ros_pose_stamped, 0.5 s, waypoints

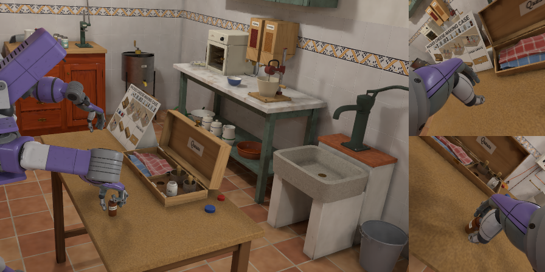R 430 -98 42, 0 0 -100, 99 15 0, 47, tips 15 16 124, 23 78 125, 6 78 125, -10 40 66. L 515 393 173, 0 0 -100, -92 -40 0, 36, tips 15 -21 124, 21 -72 126, 4 -72 126, -12 -73 121. Base. Camera -17 -1446 877, 49 80 -35, 86 -50 8
right_pose: {position: {x: 0.4303, y: -0.0976, z: 0.0423}, orientation: {x: -0.651, y: -0.759, z: 0.000, w: 0.001}}
right_gripper: {position: 0.0470}
right_thumb: {thumb_x: 0.0150, thumb_y: 0.0159, thumb_z: 0.1241}
right_index: {index_x: 0.0235, index_y: 0.0780, index_z: 0.1251}
right_middle: {middle_x: 0.0065, middle_y: 0.0778, middle_z: 0.1253}
right_ring: {ring_x: -0.0098, ring_y: 0.0403, ring_z: 0.0659}
left_pose: {position: {x: 0.5149, y: 0.3927, z: 0.1726}, orientation: {x: -0.837, y: 0.547, z: -0.002, w: 0.001}}
left_gripper: {position: 0.0361}
left_thumb: {thumb_x: 0.0152, thumb_y: -0.0213, thumb_z: 0.1243}
left_index: {index_x: 0.0208, index_y: -0.0723, index_z: 0.1256}
left_middle: {middle_x: 0.0042, middle_y: -0.0725, middle_z: 0.1256}
left_ring: {ring_x: -0.0122, ring_y: -0.0727, ring_z: 0.1213}
base: {forward: 0.0000, left: 0.0000, turn_left: 0.000}

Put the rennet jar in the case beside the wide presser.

right_pose: {position: {x: 0.4311, y: -0.0983, z: 0.0435}, orientation: {x: -0.651, y: -0.759, z: 0.000, w: 0.000}}
right_gripper: {position: 0.0380}
right_thumb: {thumb_x: 0.0150, thumb_y: 0.0209, thumb_z: 0.1241}
right_index: {index_x: 0.0235, index_y: 0.0730, index_z: 0.1251}
right_middle: {middle_x: 0.0065, middle_y: 0.0728, middle_z: 0.1253}
right_ring: {ring_x: -0.0098, ring_y: 0.0400, ring_z: 0.0662}
left_pose: {position: {x: 0.5151, y: 0.3930, z: 0.1723}, orientation: {x: -0.837, y: 0.547, z: -0.002, w: 0.001}}
left_gripper: {position: 0.0357}
left_thumb: {thumb_x: 0.0151, thumb_y: -0.0210, thumb_z: 0.1243}
left_index: {index_x: 0.0213, index_y: -0.0721, index_z: 0.1255}
left_ring: {ring_x: -0.0127, ring_y: -0.0720, ring_z: 0.1217}
base: {forward: 0.0001, left: 0.0000, turn_left: 0.000}
